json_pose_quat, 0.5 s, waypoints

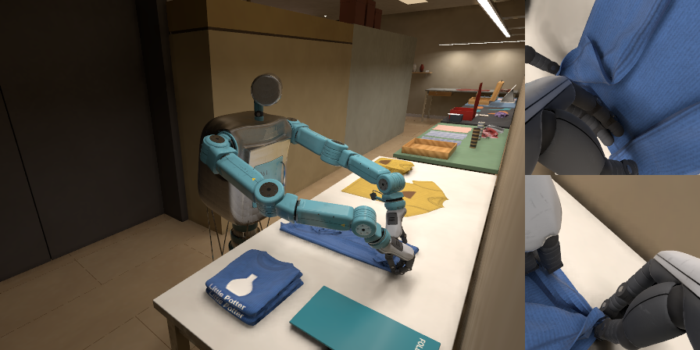R 723 -98 822, -5 25 -97, 94 34 4, 0, tips 14 40 125, 22 50 126, 6 45 124. L 703 36 830, 37 43 -83, -12 90 41, 28, tips 15 -25 124, 21 -68 125, 4 -68 126. Base. Camera 899 -950 1413, -60 73 -34, 77 63 -1
{"right": {"position": [0.723, -0.098, 0.822], "rotation": [0.096, -0.568, -0.813, -0.089], "gripper": 0.000, "thumb": [0.014, 0.040, 0.125], "index": [0.022, 0.050, 0.126], "middle": [0.006, 0.045, 0.124]}, "left": {"position": [0.703, 0.036, 0.830], "rotation": [0.197, -0.020, 0.955, 0.219], "gripper": 0.028, "thumb": [0.015, -0.025, 0.124], "index": [0.021, -0.068, 0.125], "middle": [0.004, -0.068, 0.126]}, "base": [0.000, 0.000, 0.000]}

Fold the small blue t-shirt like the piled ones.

{"right": {"rotation": [0.081, -0.575, -0.810, -0.080], "thumb": [0.020, 0.074, 0.108], "index": [0.018, 0.027, 0.113], "middle": [0.005, 0.037, 0.119]}, "left": {"position": [0.702, 0.033, 0.850], "rotation": [0.160, -0.102, 0.967, 0.170]}}
